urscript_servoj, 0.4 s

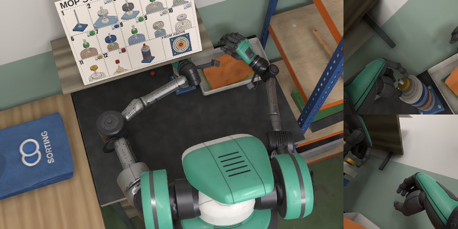R joints 46 5 5 45 115 -58 -105, 710 -119 134, 62 71 -34, 27 21 94, 20, tips 15 29 124, 21 64 125, 4 65 125, -12 64 122, -28 67 109. L joints 89 26 -86 92 32 -81 82, 630 58 170, 24 5 -97, -94 -22 -25, 11, tips -5 -28 124, 34 -62 126, 6 -44 74, -10 -41 65, -21 -40 59. Torso joints 250. Base. Camera -278 143 1709, 41 -1 -91, -12 -99 -4
servoj([0.8089, 0.0876, 0.0877, 0.7780, 2.0074, -1.0104, -1.8260]) # right
rq_move(201) # right
set_thumb([0.015, 0.029, 0.124]) # right
set_index([0.021, 0.064, 0.125]) # right
set_middle([0.004, 0.065, 0.125]) # right
set_ring([-0.012, 0.064, 0.122]) # right
set_little([-0.028, 0.067, 0.109]) # right
servoj([1.5535, 0.4611, -1.5029, 1.6034, 0.5669, -1.4181, 1.4396]) # left
rq_move(226) # left
set_thumb([-0.005, -0.028, 0.124]) # left
set_index([0.034, -0.062, 0.126]) # left
set_middle([0.006, -0.044, 0.074]) # left
set_ring([-0.010, -0.041, 0.065]) # left
set_little([-0.021, -0.040, 0.059]) # left
set_torso([0.250])
set_base([0.000, 0.000, 0.0000])

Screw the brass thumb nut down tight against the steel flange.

servoj([0.8093, 0.0875, 0.0877, 0.7772, 2.0075, -1.0105, -1.8264]) # right
set_thumb([0.015, 0.029, 0.125]) # right
set_ring([-0.012, 0.065, 0.122]) # right
rq_move(191) # left
set_thumb([0.015, -0.019, 0.125]) # left
set_index([0.015, -0.071, 0.126]) # left
set_base([0.000, 0.000, -0.0004])
